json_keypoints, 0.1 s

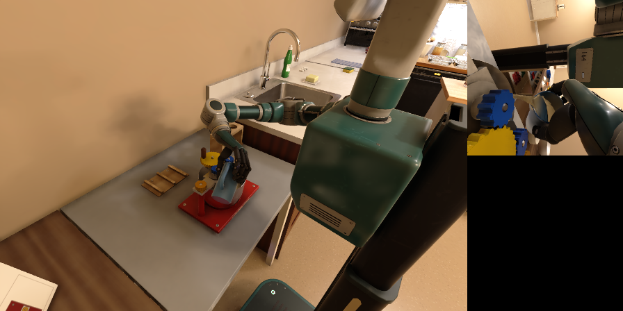R 320 50 178, -33 64 -70, -94 -30 17, 53, tips 16 13 124, 22 81 125, 4 82 126, -12 74 122, -28 76 109. Base. Camera -10 450 627, 51 -63 -58, -75 -66 7
{"arm": {"points": [359.5, -26.8, 261.3, 354.2, 60.6, 171.5, 285.6, 38.8, 184.1], "thumb": [15.7, 13.3, 124.3], "index": [21.5, 80.9, 125.3], "middle": [3.8, 81.8, 125.7], "ring": [-12.1, 74.1, 121.8], "little": [-27.7, 76.3, 109.2]}, "base": [0.0, 0.0, 0.000]}

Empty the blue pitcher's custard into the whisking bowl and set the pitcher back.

{"arm": {"points": [362.1, -32.3, 259.2, 348.2, 57.1, 175.1, 293.5, 39.2, 185.4], "thumb": [16.7, 50.5, 113.7], "index": [20.4, 58.3, 120.7], "middle": [4.1, 68.2, 122.6], "ring": [-11.6, 72.0, 121.5], "little": [-27.6, 76.2, 109.2]}}
